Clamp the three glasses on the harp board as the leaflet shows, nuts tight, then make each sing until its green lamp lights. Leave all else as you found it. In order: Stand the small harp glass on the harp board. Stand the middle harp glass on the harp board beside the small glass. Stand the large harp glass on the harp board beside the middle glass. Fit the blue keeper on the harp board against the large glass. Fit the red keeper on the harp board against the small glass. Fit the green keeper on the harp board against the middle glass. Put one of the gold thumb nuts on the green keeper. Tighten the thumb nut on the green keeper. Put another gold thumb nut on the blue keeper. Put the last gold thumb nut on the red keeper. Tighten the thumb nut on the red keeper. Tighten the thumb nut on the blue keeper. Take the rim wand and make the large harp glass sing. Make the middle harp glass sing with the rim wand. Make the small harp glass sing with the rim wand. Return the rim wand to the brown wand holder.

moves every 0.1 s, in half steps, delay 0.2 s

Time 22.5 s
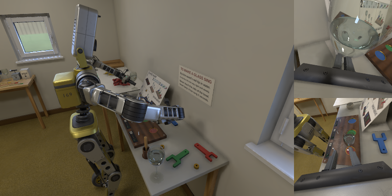C527 R507641454451558566580500560035e484577378 L464649617582550473469500405008e370580601

R500500500 L476452411500530500500
L481458405500530500500
L488468402498530501500
L494476400498530501500
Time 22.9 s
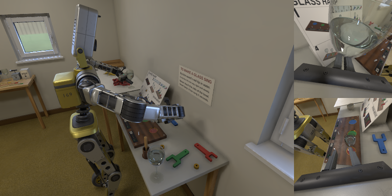C527 R506639454451557565580500560035e482577377 L458638599575550457450501413008e358579598

L501486397500530500500
L508492397500528500500
L512496398500526500500
L513498400500526500500
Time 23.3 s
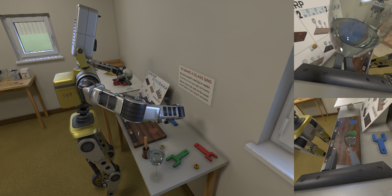C527 R506639454451557565580500560035e483577377 L457634577564550442433500426008e356579597

L513498400499528498500
L511500400497528499500
L511500400498526501500
L514502402500526500500e575496513
